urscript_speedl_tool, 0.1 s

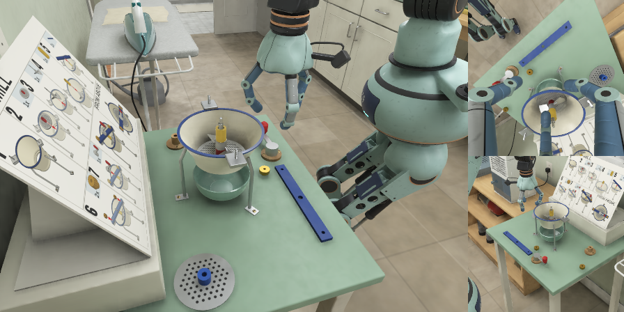R 89 296 509, 0 100 1, -76 1 -64, 71, tips 0 -51 147, 36 20 143, -34 19 141. Camera 1263, 1 62 78, 100 -2 0

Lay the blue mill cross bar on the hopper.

speedl(in_tool([0.088, -0.096, 0.047, 0.03, -0.02, 0.73]), a=5)
rq_move(152)
set_thumb([0.000, 0.058, -0.060])
set_index([0.032, 0.017, 0.041])
set_middle([-0.014, 0.009, 0.026])
